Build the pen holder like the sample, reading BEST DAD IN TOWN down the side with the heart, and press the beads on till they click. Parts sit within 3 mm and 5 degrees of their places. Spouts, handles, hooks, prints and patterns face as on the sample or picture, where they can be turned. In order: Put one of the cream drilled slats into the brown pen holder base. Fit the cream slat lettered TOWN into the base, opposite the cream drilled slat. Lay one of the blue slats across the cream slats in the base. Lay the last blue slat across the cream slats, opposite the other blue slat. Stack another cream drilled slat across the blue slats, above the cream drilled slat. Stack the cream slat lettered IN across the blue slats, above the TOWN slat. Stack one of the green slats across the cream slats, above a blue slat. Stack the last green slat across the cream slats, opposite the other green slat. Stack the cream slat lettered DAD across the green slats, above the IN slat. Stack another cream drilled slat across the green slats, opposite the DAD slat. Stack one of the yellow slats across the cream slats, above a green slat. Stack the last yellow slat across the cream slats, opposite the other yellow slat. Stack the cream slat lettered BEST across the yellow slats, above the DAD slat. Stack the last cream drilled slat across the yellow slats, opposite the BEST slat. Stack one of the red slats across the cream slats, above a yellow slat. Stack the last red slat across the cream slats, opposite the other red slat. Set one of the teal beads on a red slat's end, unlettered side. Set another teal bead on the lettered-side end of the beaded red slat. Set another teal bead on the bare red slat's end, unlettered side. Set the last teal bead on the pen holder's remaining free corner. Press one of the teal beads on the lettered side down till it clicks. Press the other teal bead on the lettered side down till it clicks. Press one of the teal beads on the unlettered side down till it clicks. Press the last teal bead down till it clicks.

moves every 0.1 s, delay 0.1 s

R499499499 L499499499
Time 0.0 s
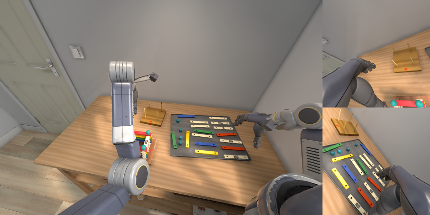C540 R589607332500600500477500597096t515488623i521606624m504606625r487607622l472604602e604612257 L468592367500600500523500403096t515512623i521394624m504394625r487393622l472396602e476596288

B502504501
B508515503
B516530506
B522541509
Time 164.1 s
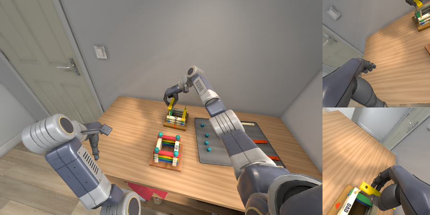C540 R516620401500600500405500531013t515532624i523560625m506560625r490542556l478541551e558584324 L439607323500600500511500401096t515512623i521394624m504394625r487393622l472396602e469620271

R499511498500498500500
R499512498t501520493i499490497r500501500
R499509498
R500507498
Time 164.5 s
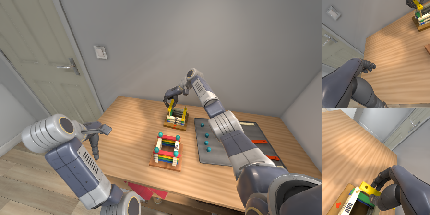C540 R515624401500600500404500529013t515532624i524560626m506560625r490543556l478541551e557586323 L439607323500600500511500401096t515512623i521394624m504394625r487393622l472396602e469620271

R500505498
R500505498
R500505498
hold
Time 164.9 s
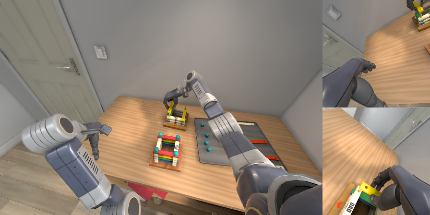C540 R515627401500600500404500529013t515532624i524560626m506560625r490543556l478541551e557587323 L439607323500600500511500401096t515512623i521394624m504394625r487393622l472396602e469620271

hold
R499499499
hold
hold
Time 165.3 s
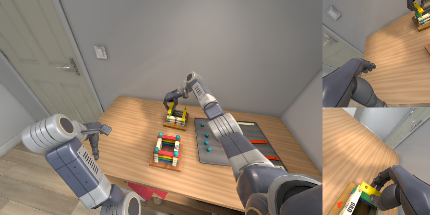C540 R515628401500600500404500529013t515532624i524560626m506560625r490543556l478541551e557587323 L439607323500600500511500401096t515512623i521394624m504394625r487393622l472396602e469620271

R500504498
R500510498
R500516498
R499518498
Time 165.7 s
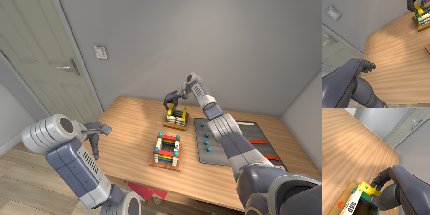C540 R516631401500600500404500529013t515532624i524560626m506560625r490543556l478541551e557589322 L439607323500600500511500401096t515512623i521394624m504394625r487393622l472396602e469620271

R499514498
R499508498t501515495i498492497m500493497
R499503498t500505499i499497499m500498499
Rt500499500i500501500m500501500
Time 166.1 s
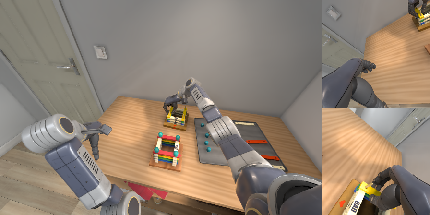C540 R515637401500600500404500529013t515532624i524560626m506560625r490543556l478541551e556590322 L439607323500600500511500401096t515512623i521394624m504394625r487393622l472396602e469620271

Rt500498500i501502500m500502500
Rt500497500i500504500m500503500
Rt500497500i500504500m500504500
R500499499i500505500m500504500r500498503l500499501
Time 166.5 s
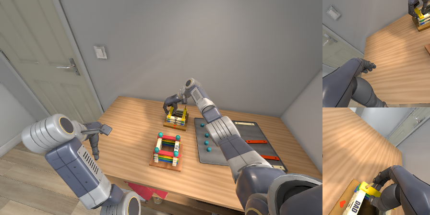C540 R515637401500600500404500529020t514529625i524563626m506563625r490543556l478541551e556590322 L439607323500600500511500401096t515512623i521394624m504394625r487393622l472396602e469620271

Ri500503500r500497504l501498505
Ri500501500r500498506l500499504
Rl500499503
Rl500500502
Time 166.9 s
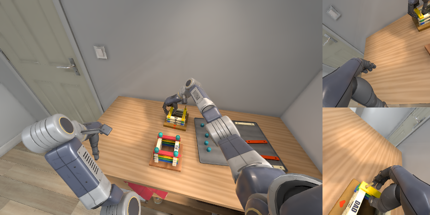C540 R515637401500600500404500529025t514527625i524567626m506566625r490540561l478540555e556590322 L439607323500600500511500401096t515512623i521394624m504394625r487393622l472396602e469620271

Rt501500500r500500502
Rr500500502l501500502
Rr500500502
Rr500500502l500500502
R500498498l500500502
R500491498r500500501
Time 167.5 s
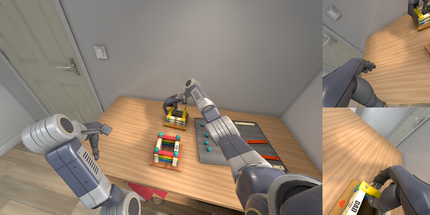C540 R515637401500600500404500529025t515527625i524566626m506566625r490540565l478539559e556590322 L439607323500600500511500401096t515512623i521394624m504394625r487393622l472396602e469620271

R501481497
R506469493500502500500e515496499
R515463488500506500500e525503495
R528473479500510500500
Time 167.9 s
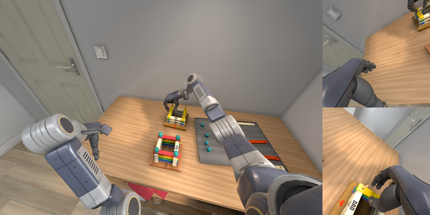C540 R519625399500600500406500533025t515527625i524566626m506566625r490540566l478539560e563590321 L439607323500600500511500401096t515512623i521394624m504394625r487393622l472396602e470620271

R539487472500513500500
R544497469500514500500
R543501469500514500500
R542504469499515500500
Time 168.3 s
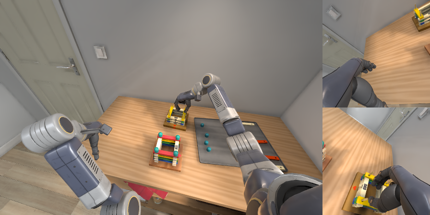C540 R536622387500600501414500551025t515527625i524566626m506566625r490540566l478539560e577603308 L439607323500600500511500401096t515512623i521394624m504394625r487393622l472396602e469620272

R542506470499515500500
R543508470499514500500
R543510470500514500500e515520465
R542510470500514499500
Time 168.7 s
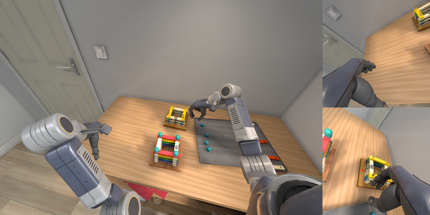C540 R555626373500600500428499569025t515527625i524566626m506566625r490540566l478539560e585614293 L439607323500600500511500401096t515512623i521394624m504394625r487393622l472396602e469620272

R542510470500514499500
R542510470499514500500
R542510470499514500500
R542510471500514500500
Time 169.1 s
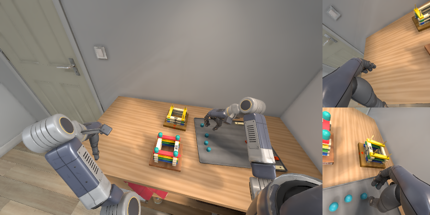C540 R574631361500600500445500583025t515527625i524566626m506566625r490540566l478539560e586623278 L439607323500600500511500401096t515512623i521394624m504394625r487393622l472396602e469620272

R542511470500514500500
R542511470499514499500
R542510470499514499500
R542509470500514500500
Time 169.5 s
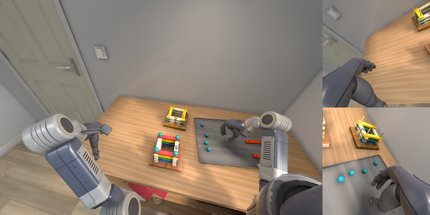C540 R592636348500600500464500593025t515527625i524566626m506566625r490540566l478539560e583628266 L439607323500600500511500401096t515512623i521394624m504394625r487393622l472396602e469620272

R543510470500515500500e496506479
R542510471500514499500
R542510471500514499500
R542510470500514500500
